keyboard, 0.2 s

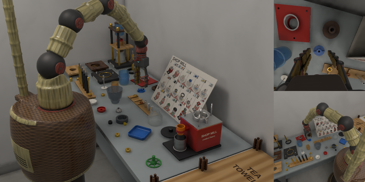R 17 849 1904, 0 100 -1, 67 -1 -74, 67. Camera 907, -1 43 90, 100 2 0

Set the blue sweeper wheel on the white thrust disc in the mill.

> d1 f16 w1 e1
